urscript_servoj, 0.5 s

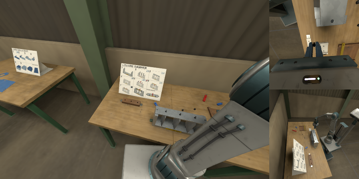R joints 48 6 -16 126 2 48 -142, 223 -322 162, 0 0 -100, 97 -23 0, 8. Torso joints 464. Base. Camera 5 153 680, 72 3 -69, 4 -100 0
servoj([0.8389, 0.0970, -0.2792, 2.2020, 0.0397, 0.8457, -2.4822])
rq_move(235)
set_torso([0.464])
set_base([0.000, 0.000, 0.0000])

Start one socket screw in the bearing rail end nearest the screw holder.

servoj([0.7184, 0.0031, -0.1619, 2.1367, 0.0054, 1.0113, -2.8285])
rq_move(255)
